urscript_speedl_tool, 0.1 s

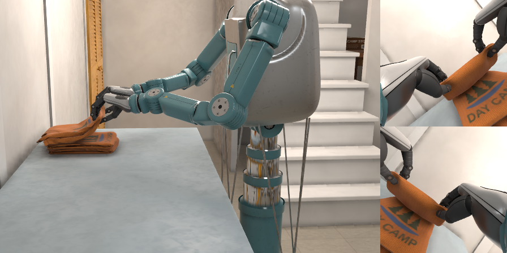R -325 342 1795, -62 73 -28, -72 -67 -16, 4, tips 16 38 123, 21 57 126, 4 58 125. L -311 343 1651, -66 73 18, 74 67 -4, 4, tips 16 -36 123, 21 -55 125, 4 -56 125. Base. Camera 1247, 0 22 98, 100 -1 0

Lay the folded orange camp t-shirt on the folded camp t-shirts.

speedl(in_tool([0.005, -0.070, 0.013, -0.07, 0.03, 0.01]), a=5) # right
rq_move(255) # right
set_thumb([0.000, 0.000, 0.000]) # right
set_index([0.000, 0.000, 0.000]) # right
set_middle([0.000, 0.000, 0.000]) # right
speedl(in_tool([0.004, 0.069, 0.015, 0.06, 0.00, 0.01]), a=5) # left
rq_move(255) # left
set_thumb([0.000, 0.000, 0.000]) # left
set_index([0.000, 0.000, 0.000]) # left
set_middle([0.000, 0.000, 0.000]) # left
set_base([0.000, 0.000, 0.00])
